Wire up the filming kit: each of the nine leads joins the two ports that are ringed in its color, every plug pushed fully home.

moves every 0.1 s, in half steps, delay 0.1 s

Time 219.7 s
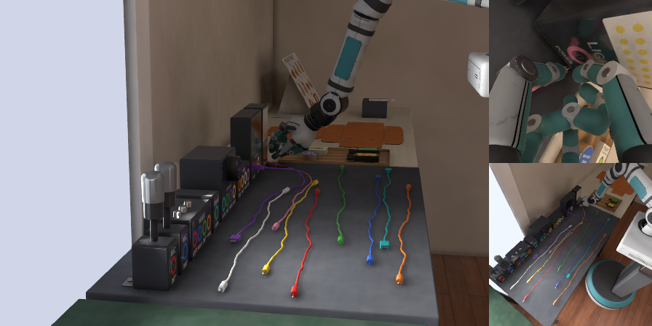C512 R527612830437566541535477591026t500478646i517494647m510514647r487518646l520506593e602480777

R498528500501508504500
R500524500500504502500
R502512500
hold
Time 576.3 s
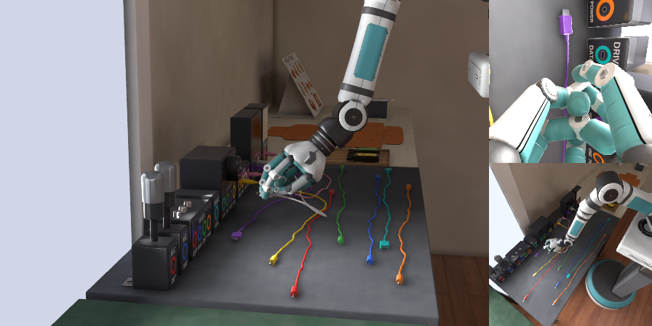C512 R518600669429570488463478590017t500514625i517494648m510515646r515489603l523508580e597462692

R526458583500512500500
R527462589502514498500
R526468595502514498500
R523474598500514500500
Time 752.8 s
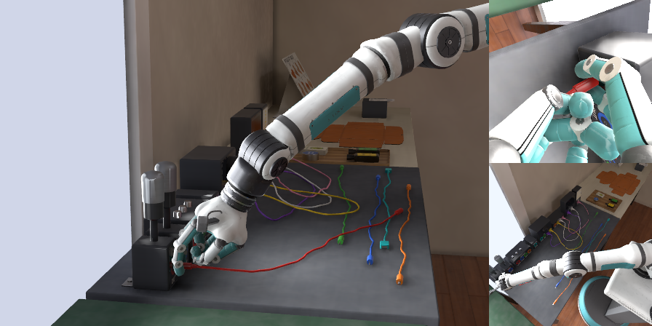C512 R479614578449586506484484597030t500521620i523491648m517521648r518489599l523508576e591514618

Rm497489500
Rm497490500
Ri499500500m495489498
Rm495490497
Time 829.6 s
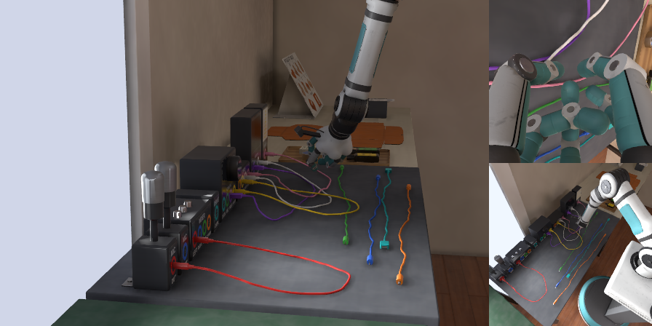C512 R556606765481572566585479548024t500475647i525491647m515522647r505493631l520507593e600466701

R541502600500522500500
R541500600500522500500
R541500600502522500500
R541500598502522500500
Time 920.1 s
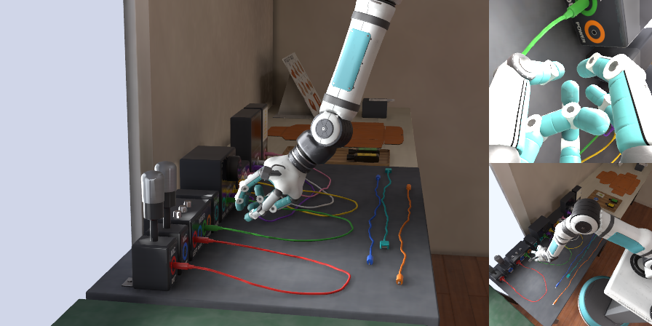C512 R509606652436573523511479597024t500475646i525492647m515522647r505493632l520507593e589466645

R565496585500530500500
R565496585500530500500
R565496585502530500500
R565496583502530500500
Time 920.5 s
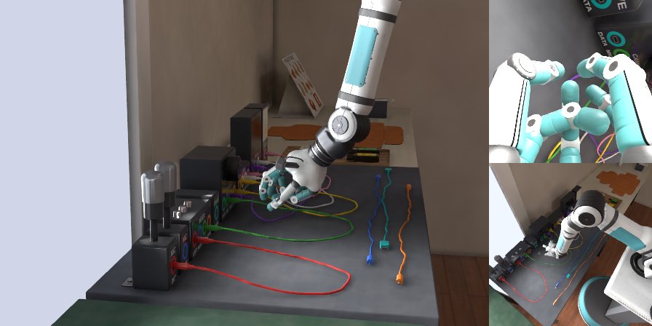C512 R521606668441573534529480593024t500475646i525492647m515522647r505493632l520507593e590463650

R565498585500530500500
R563498586500530502500
R563498586502530500500
R563498586502530500500
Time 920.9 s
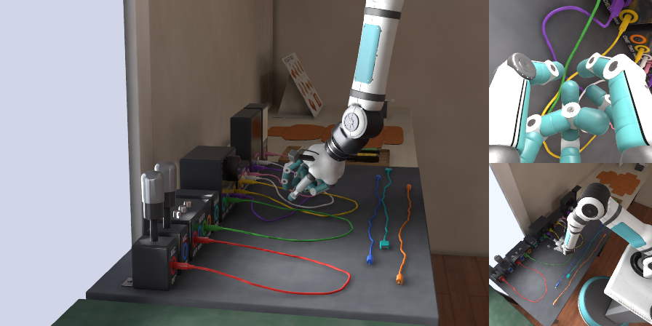C512 R535605687450573547549479585024t500475646i525492647m515522647r505493632l520507593e590461657

R563498586500530500500
R563498586500530500500
R563500586502530500500
R563500586502530500500
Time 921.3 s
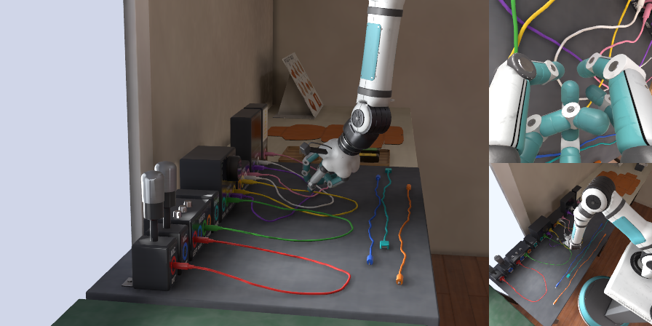C512 R548605706462573557567479572024t500475646i525492647m515522647r505493632l520507593e592459667

R563500586500530500500
R561500586500528500500
R561500588502528500500
R561502588502530500500
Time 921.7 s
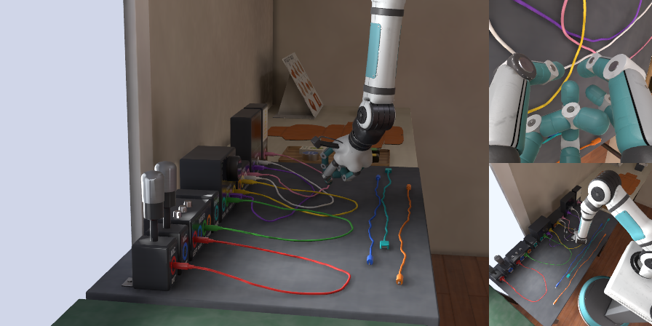C512 R564606727477573565582479553024t500475646i525492647m515522647r505493632l520507593e595460682

R561502586500530500500
R561502586500530500500
R561502586502528500500
R561504586502528500500
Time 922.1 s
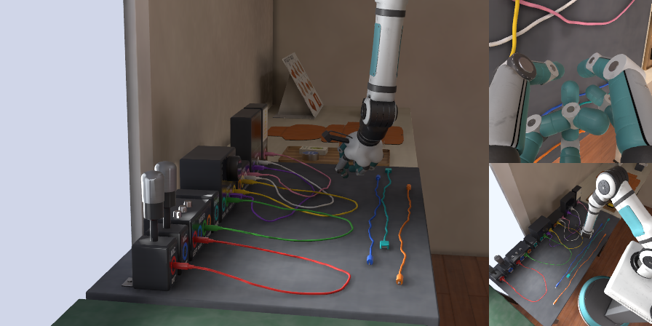C512 R577606746491572568592479534024t500475646i525492647m515522647r505493632l520507593e599461695

R559502589500530500500
R559502587500528500500
R556502579502526500500
R549502568502524500500
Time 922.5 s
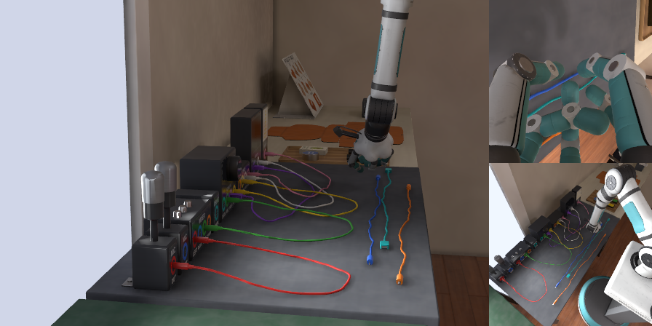C512 R589607763504572569596479517024t500475646i525492647m515522647r505493632l520507593e604462705

R536500552500518500500
R525500534500512500500
R513498516
hold
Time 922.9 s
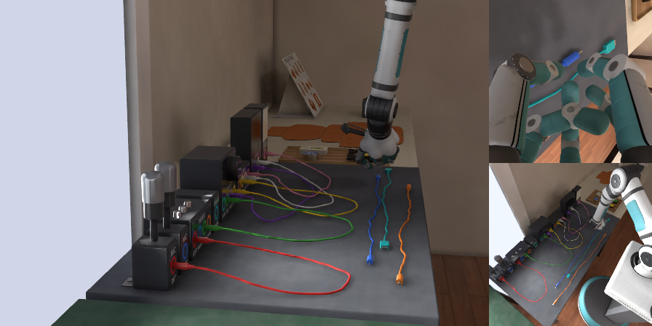C512 R596608773513572568598479505024t500475646i525492647m515522647r505493632l520507593e609464712

hold
hold
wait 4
R502500498
hold
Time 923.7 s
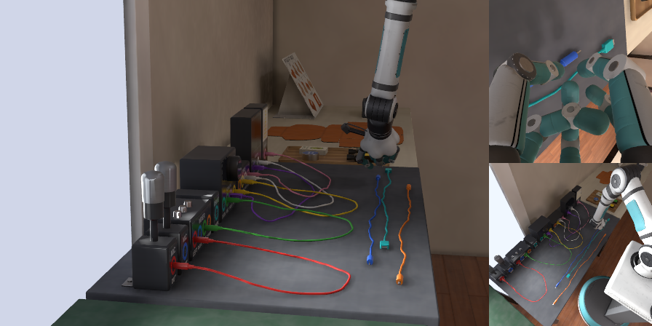C512 R596608773513572568598479505024t500475646i525492647m515522647r505493632l520507593e609464712

hold
hold
Rt500518498r505493489
Rt500527489r508490485
Rt500533476r507491486
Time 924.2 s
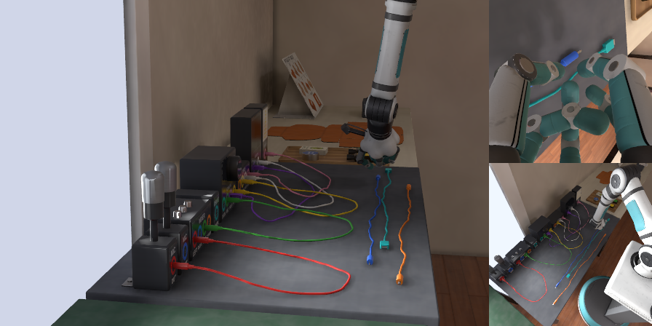C512 R596608773513572568598479505022t500479646i525492647m515522647r506492630l520507593e609464712

Rt500532468r504494488
Rt500526470r501495489
Rt500523473r499494490
Rt500522469r498493489
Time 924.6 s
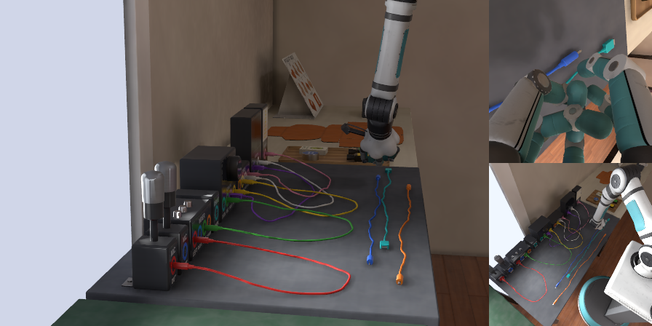C512 R596608773513572568598479505019t500507631i525492647m515522647r515489616l521507589e609464712

Rr498493488
Rt500519474r498493488
Rt500518474r498493487
Rr498492487
Rt500518473r498492486
R502500502t500517472r498492486
R502512512t500517471r498492485
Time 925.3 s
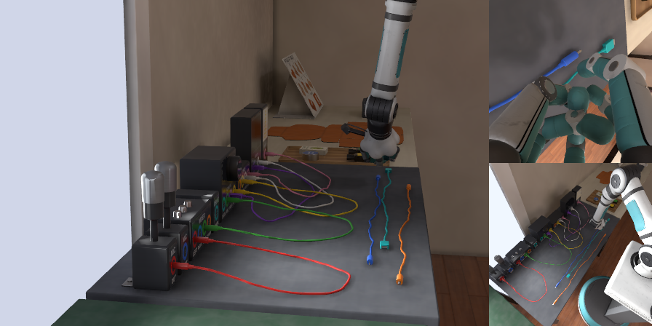C512 R596608773513572568598479505020t500511629i525492647m515522647r514491610l521508586e609465712

R505524526r498492485
R506536533502500500500t500517475r498492485
R507540535t500517475r498492485
R505538526
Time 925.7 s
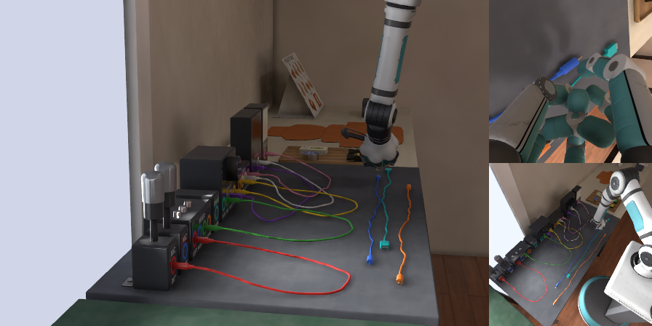C512 R596613778513572568598478504021t500511627i525492647m515522647r514491608l521508584e609470716

R503532516
R503528506t500516474
R502524500t500516473
R502514498t500516473
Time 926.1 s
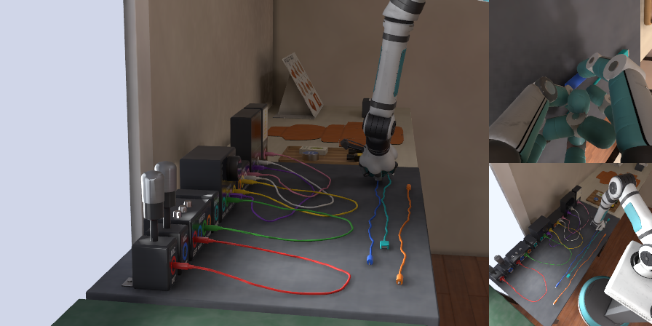C512 R597622782513572569597478505021t500512627i525492647m515522647r515491607l521508583e608479720

Rt500516476
hold
hold
Rt500515475
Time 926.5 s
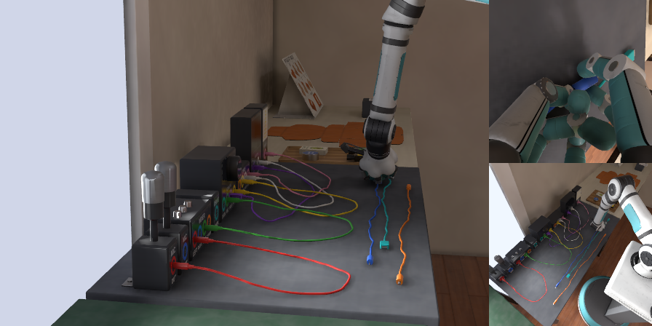C512 R597623782513572569597478505022t500513627i525492647m515522647r515491606l521508583e608479720

Rt500515474i497501500m498496500
Rt500515473i491503500m494491500
hold
Rt500515476i492503499
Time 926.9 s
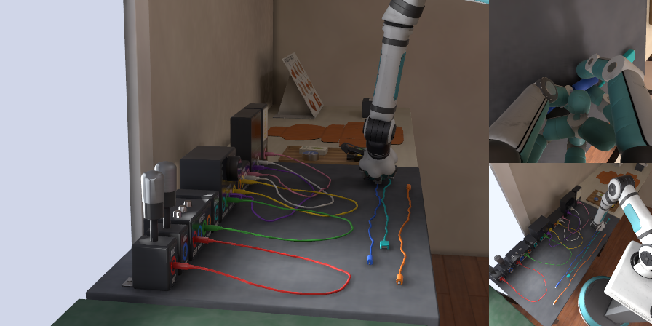C512 R597623782513572569597478505020t500513626i522492647m514519647r515491606l522508582e608479720

Ri488505497m493491497
Ri485506495m491487494
Rt500515475i484507493m490484492
Rt500515474i482509489m490482488
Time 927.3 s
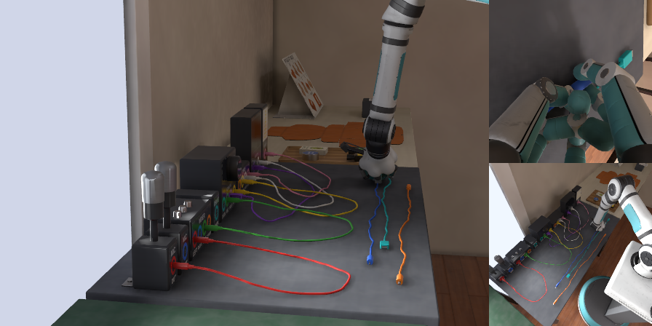C512 R597622782513571569598478504017t500513626i518493649m510516649r515491606l522508582e608479720

Ri484509490m491482489
R503508495i486510491m493482489
Rt500515476i488511491m495482489
Ri490512492m497481490
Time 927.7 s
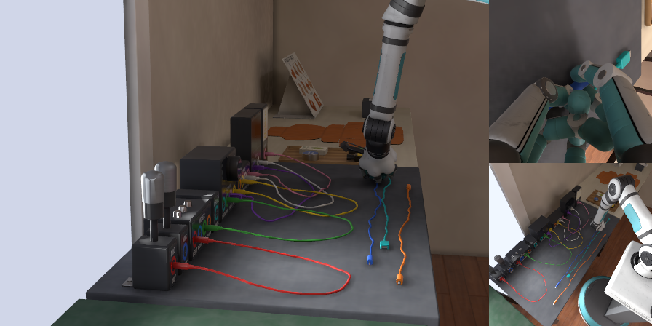C512 R597622783513571570598478504016t500513626i516493648m508515647r515490605l522508582e608479720

Ri491512492m498481490
Rt500515475i492514492m499480489
R501506496t500515474i491515491m499479489
R501502496i489516490
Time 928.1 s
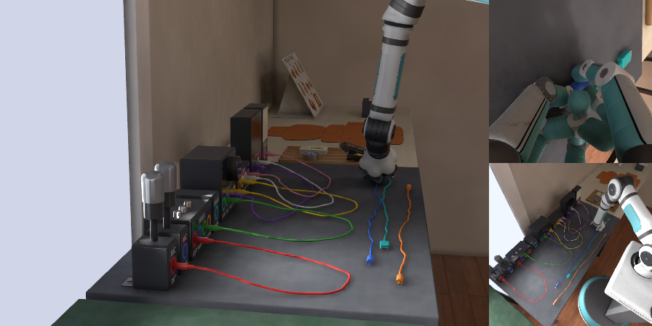C512 R597622782513571570597478504016t500513626i518493647m510514647r515490605l522508582e608479720

R502498498
R502492498
R502486498
R502482498
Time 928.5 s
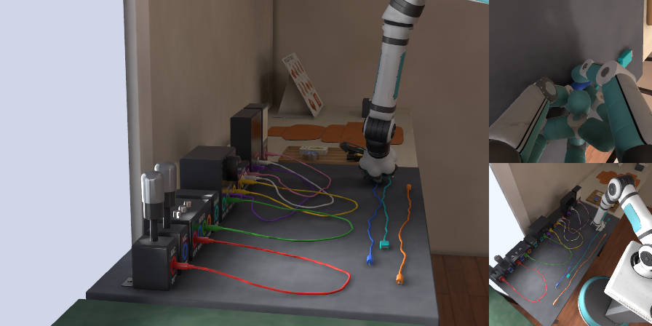C512 R597622782513571569597478505015t500513625i516493646m509514646r515490605l522508582e608479720

R502486498
R502492500
hold
hold
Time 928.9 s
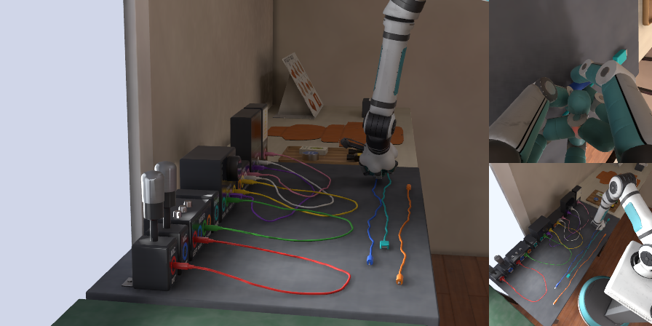C512 R597619782513572569597478505015t500513625i516493646m508513646r515490605l522508581e609476719

hold
R500496500500496500500
R498494500500488500500
R498492502500478502500
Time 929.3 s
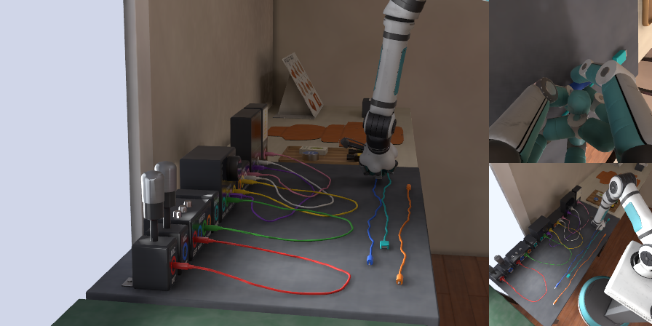C512 R597619782512572569597478506015t500513625i516493646m507513646r515490605l522508581e609476719

R498492502500470502500
R496490503500466500500
R495488505500464500500
R495488507500462500500
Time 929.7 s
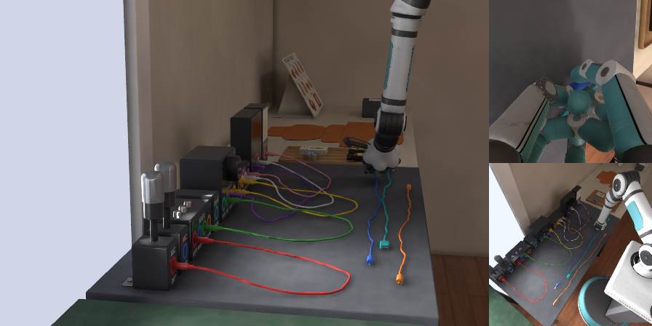C512 R595617783495572570593478529015t500513625i516493646m507513646r516490605l522508581e614473723

R495490505500462500500
R493488505500462500500
R493488503500462500500
R493488503498462502500
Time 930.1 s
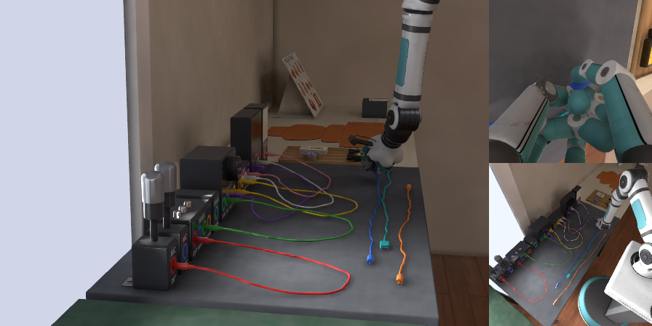C512 R593615784479572566583478551015t500513625i516493646m507513646r516490605l522508581e619471726

R492490501498462502500
R492490500500462500500
R491490498500460500500
R489490496500460500500
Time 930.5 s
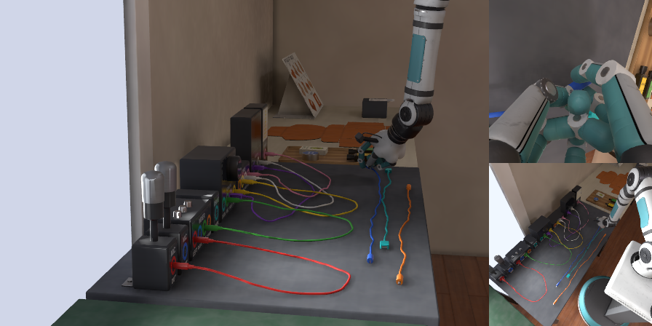C512 R590613785459572556563478574015t500513625i516493646m507513646r516490604l522508581e628469731

R489490494500462500500
R487490494500462500500
R489490494498462500500
R488490490498462500500
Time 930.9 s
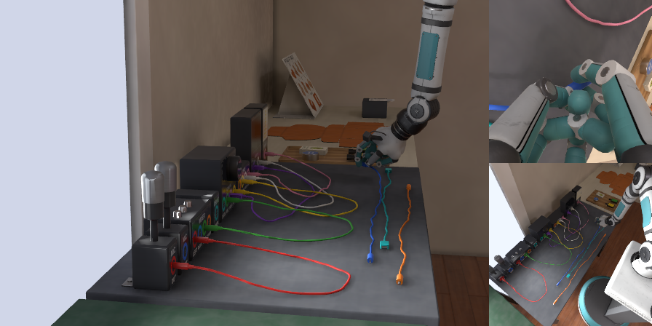C512 R587612783445572542539478589015t500513625i516493646m507513646r516490604l522508581e634468733

R486490488500462500500
R484492489500460500500i500502501m503500501
R483492487500460500500i499504501m505501502
R485492483500462500500i499507501m508500502
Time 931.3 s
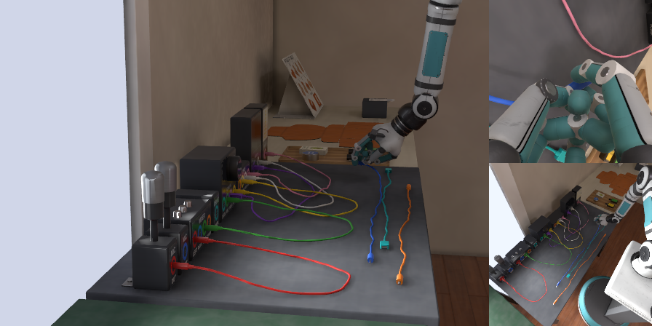C512 R583610781436573524512479597016t500513625i517492647m508514646r516490604l522508581e637469735

R482492481500462500500i496510499m508498501
R481492477500462500500i493510497m507494500
R483492473500462500500i489510494m504490498
R482492467500462500500i488509492m500485495
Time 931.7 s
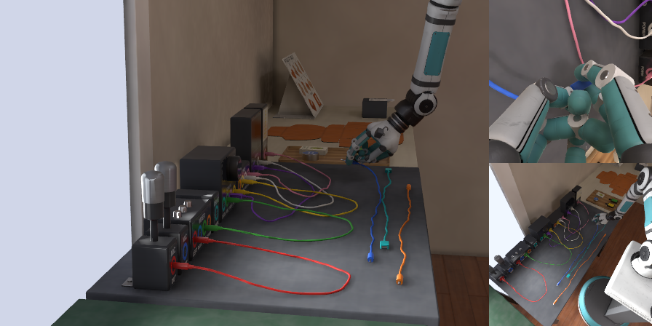C512 R579609776432573505485478596020t500513625i518495649m513518649r516490604l522508581e637470735

R479494463500462500500
R480494457498462500500
R479494453500460500500i503502499
R477494445500462500500i506503499
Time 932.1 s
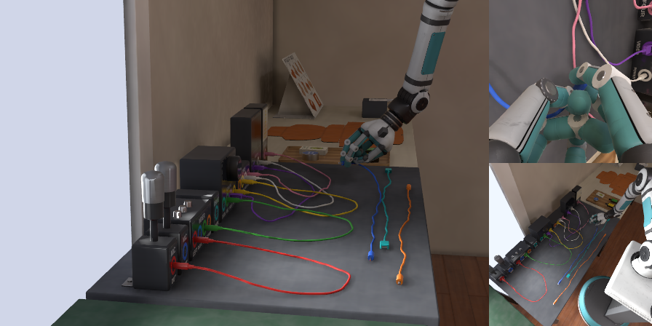C512 R575608769433573488461479590019t500514625i513494646m512516649r516490604l522508581e635471735

R476494439500462500500i508505499
R476494429500462500500i505511499
R477494421500462500500i500515498
R475494411500464500500i493518497
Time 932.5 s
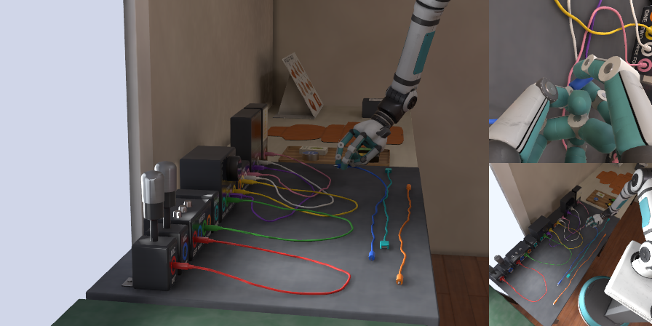C512 R569607753440573467435479573018t500514624i522492648m513513648r516490604l522508580e628471732

R474496405500466500500
R476496403500470500500
R476496403498474500500
R477496401498478500500
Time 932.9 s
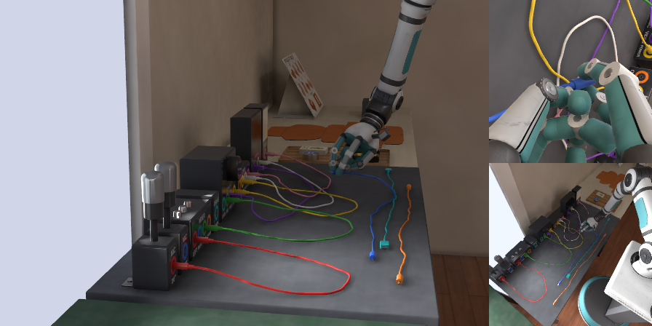C512 R564607733450573454419479555018t500514625i522496649m510515648r516490604l522508580e620469725

R479498400500482500500
R480498402500486502500
R480498402500488500500
R480500402500490500500
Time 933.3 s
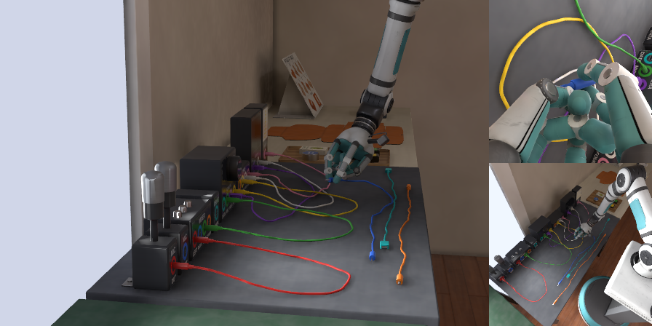C512 R559607714455573448413479545018t500514624i522496649m510515648r516489604l522508580e614466718

R481500400
R483500399498496500500
R483498401
R482500402500500502500
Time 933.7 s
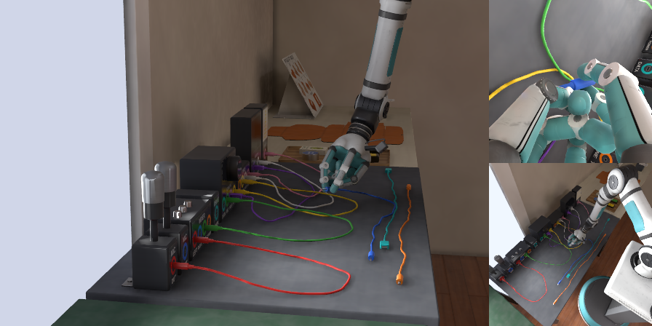C512 R554607690459573446411479540018t500514625i522496649m510515648r516490604l522508580e603463705

R482500402500502502500
R482500402500506500500
R482500402500508500500
R480502402500510500500
